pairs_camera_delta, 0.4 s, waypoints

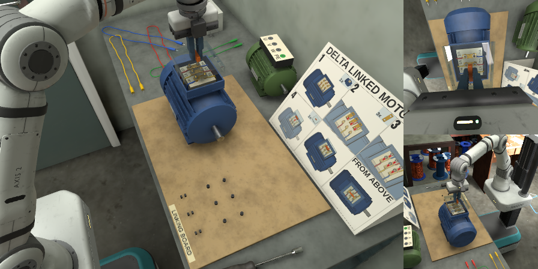R -15 -212 769, 5 61 79, 93 -32 19, 9. Base. Camera 754, -5 -62 -78

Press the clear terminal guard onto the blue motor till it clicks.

position x=+1 y=+11 z=+11 grip=-9 | base forward=+0 left=+0 turn_left=+0.0
